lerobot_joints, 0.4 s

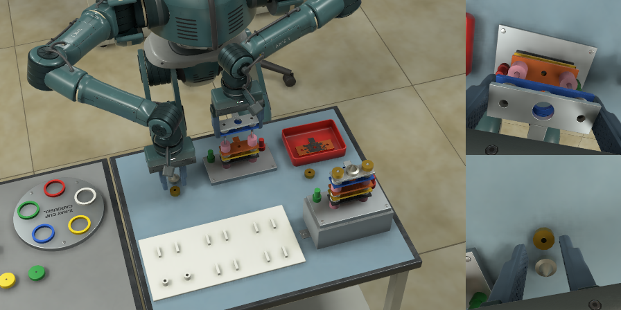R joints 106 41 -110 98 -79 79 -127, 479 -191 44, 0 0 -100, 1 -100 0, 35. L joints 117 9 -105 87 117 -82 73, 437 -16 138, -1 0 -100, 1 -100 0, 93. Torso joints 270. Base. Camera 1688 -330 1454, -66 16 -74, 27 96 -3
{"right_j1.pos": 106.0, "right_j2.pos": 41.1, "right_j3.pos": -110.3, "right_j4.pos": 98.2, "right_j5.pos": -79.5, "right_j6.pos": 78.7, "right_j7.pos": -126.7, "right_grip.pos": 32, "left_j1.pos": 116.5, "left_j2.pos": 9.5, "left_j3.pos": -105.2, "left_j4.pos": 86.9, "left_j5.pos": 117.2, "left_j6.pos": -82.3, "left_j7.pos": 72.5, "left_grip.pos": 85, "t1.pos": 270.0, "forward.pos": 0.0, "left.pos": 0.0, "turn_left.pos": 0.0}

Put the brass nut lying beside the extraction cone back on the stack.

{"right_j1.pos": 106.0, "right_j2.pos": 41.1, "right_j3.pos": -110.3, "right_j4.pos": 98.3, "right_j5.pos": -79.5, "right_j6.pos": 78.6, "right_j7.pos": -126.7, "right_grip.pos": 32, "left_j1.pos": 115.6, "left_j2.pos": 9.5, "left_j3.pos": -105.6, "left_j4.pos": 87.5, "left_j5.pos": 116.4, "left_j6.pos": -81.4, "left_j7.pos": 72.9, "left_grip.pos": 76, "t1.pos": 270.0, "forward.pos": 0.0, "left.pos": 0.0, "turn_left.pos": 0.0}
